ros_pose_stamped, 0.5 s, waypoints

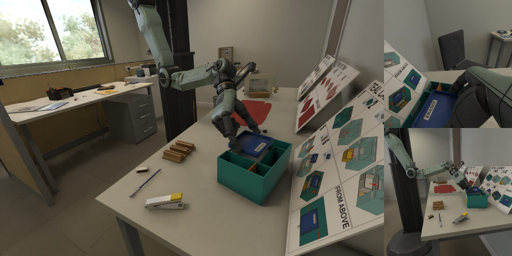R 356 628 901, 7 63 -78, 98 -19 -6, 66, tips 19 -3 150, 20 111 151, 8 54 76, -13 52 67. Base. Camera 820 756 1154, -75 -52 -41, -55 84 -7
pose: {position: {x: 0.3555, y: 0.6276, z: 0.9012}, orientation: {x: -0.734, y: -0.591, z: -0.239, w: 0.234}}
gripper: {position: 0.0664}
thumb: {thumb_x: 0.0194, thumb_y: -0.0031, thumb_z: 0.1497}
index: {index_x: 0.0198, index_y: 0.1107, index_z: 0.1505}
middle: {middle_x: 0.0085, middle_y: 0.0542, middle_z: 0.0758}
ring: {ring_x: -0.0134, ring_y: 0.0521, ring_z: 0.0674}
base: {forward: 0.0000, left: 0.0000, turn_left: 0.000}

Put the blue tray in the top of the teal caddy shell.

pose: {position: {x: 0.3560, y: 0.6283, z: 0.8940}, orientation: {x: -0.731, y: -0.594, z: -0.238, w: 0.235}}
gripper: {position: 0.0512}
thumb: {thumb_x: 0.0197, thumb_y: 0.0082, thumb_z: 0.1512}
index: {index_x: 0.0200, index_y: 0.0992, index_z: 0.1515}
middle: {middle_x: 0.0085, middle_y: 0.0538, middle_z: 0.0760}
ring: {ring_x: -0.0134, ring_y: 0.0522, ring_z: 0.0674}
